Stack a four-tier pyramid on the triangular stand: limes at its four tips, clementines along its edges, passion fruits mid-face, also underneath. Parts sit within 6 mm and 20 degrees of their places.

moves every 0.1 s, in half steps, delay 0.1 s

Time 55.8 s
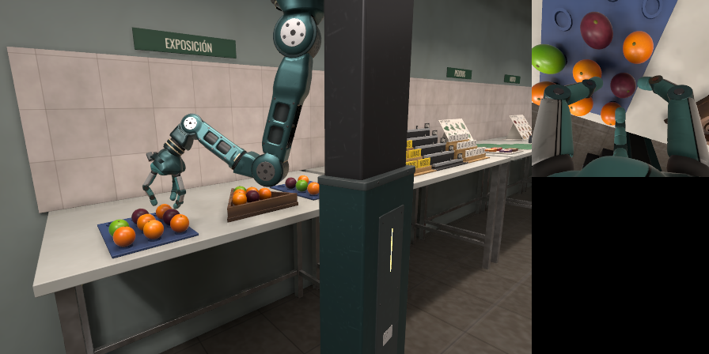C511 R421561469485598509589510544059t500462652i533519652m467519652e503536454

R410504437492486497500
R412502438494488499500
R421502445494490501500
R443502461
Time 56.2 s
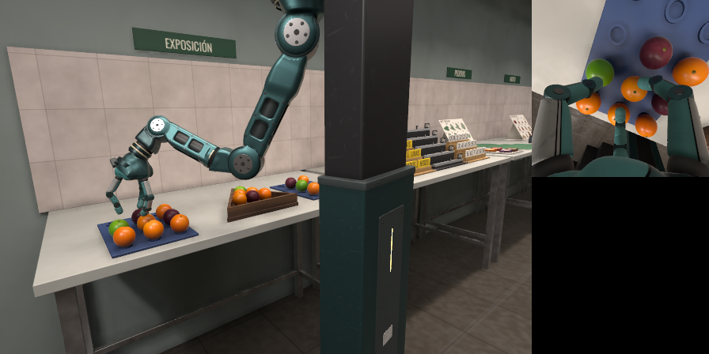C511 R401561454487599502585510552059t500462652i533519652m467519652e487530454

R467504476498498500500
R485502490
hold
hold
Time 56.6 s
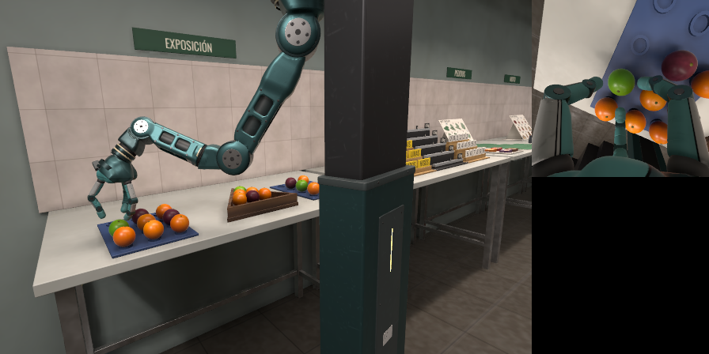C511 R395562449487599501584511553059t500462652i533519652m467519652e479527452

hold
hold
hold
R500500502
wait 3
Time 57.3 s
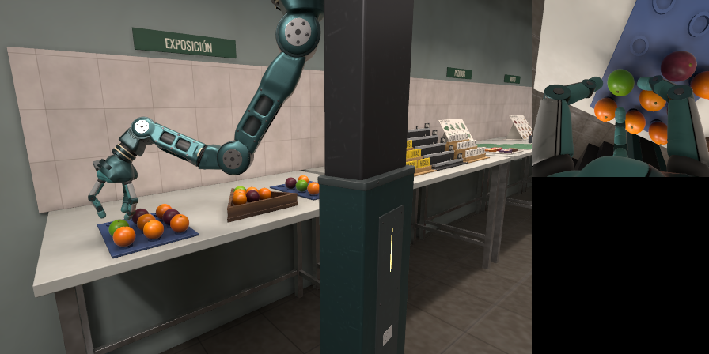C511 R395562450487599500584511553059t500462652i533519652m467519652e480527452

R500516500
R500530500t500503500i498499500m502499500
R500536500t500503499i496498499m504498499
R498532500t500502500i498499500m501499500
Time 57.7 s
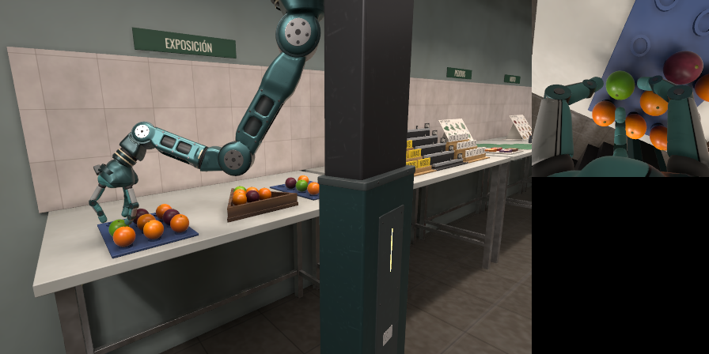C511 R395566450487599500584511553057t500463652i532518652m468518652e480527452

R498524500t500504500i496498500m504498500
R498514500
R500506500t500504500i496498500m504498500
R500502500t500499500i496498500m499500500
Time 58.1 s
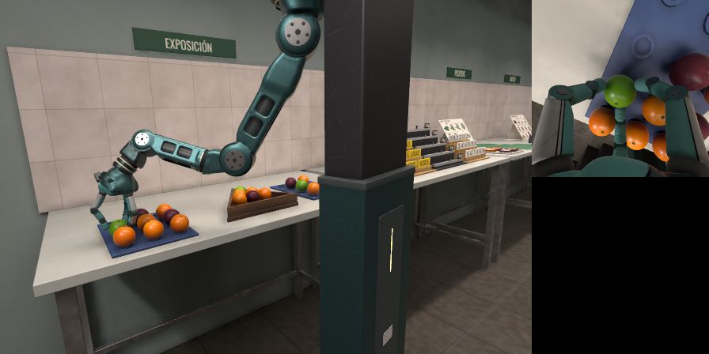C511 R394571450487599500584511553049t500467652i528516652m471517652e481528452

Rt500501500i499499500m501499500
Rt500505498i495497498m506497498
Rt500509498i491495497m510494497
Rt500509497i490494496m511493496
R500498500t500508498
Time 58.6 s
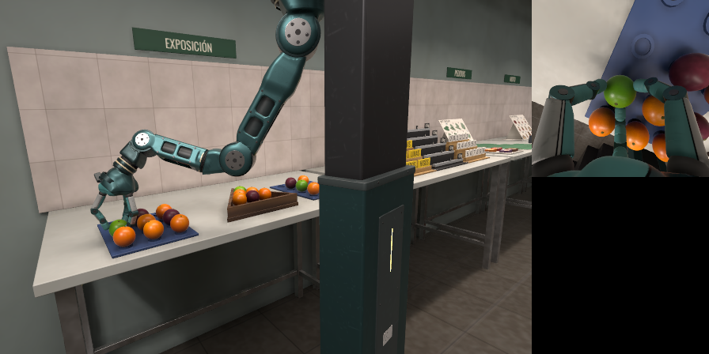C511 R394571450487599500584511553046t500469652i527515652m472516652e481528452

R502488502
R506472503
R522450513498504500500
R539432523496510500500
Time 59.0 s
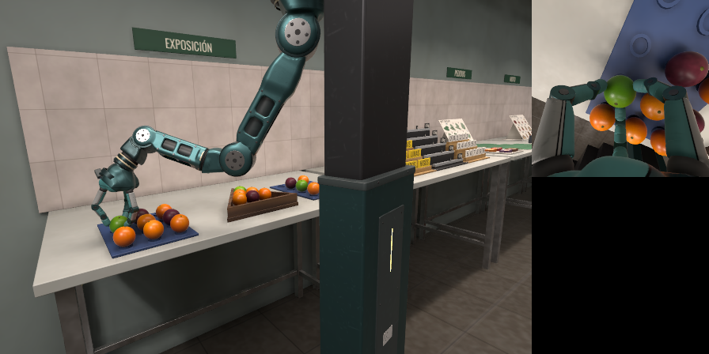C511 R395567450487599500584511553045t500469652i526515652m473516652e481528452

R559430535494516499500
R574438541492522499500
R583450548492526497500
R585458550492528497500
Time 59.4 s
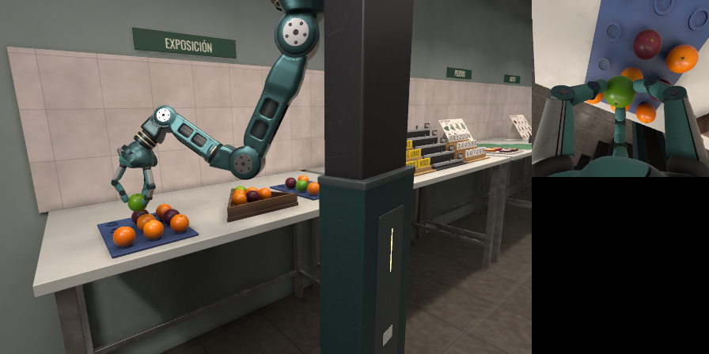C511 R409553458486599497590514541045t500469652i526515652m473516652e487531455

R587466552492528497500
R589474553490528497500
R592480555490528497500
R593486555492528497500
